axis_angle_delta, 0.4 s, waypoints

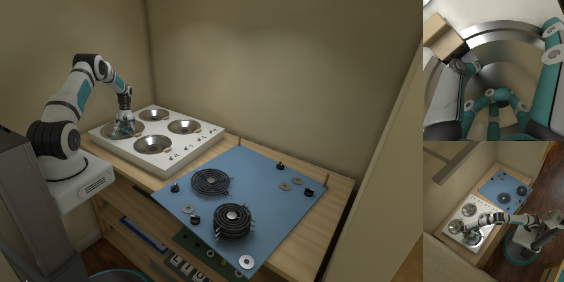R 573 322 32, -24 -13 -96, 7 99 -16, 32, tips 0 -43 149, 108 -36 132, 5 16 150, -6 10 147, 17 5 113. Base. Camera -258 -747 761, 74 44 -51, 52 -85 2

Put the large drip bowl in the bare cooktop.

position: 0.0 0.0 0.1; rotation: 0.98 0.17 0.06 0.1; gripper: 5.0; thumb: 0.0 -1.9 0.0; index: -0.1 0.0 0.0; middle: 0.7 0.0 0.0; ring: -0.6 0.1 0.0; little: 0.0 0.0 0.0
base: 0.0 0.0 0.0
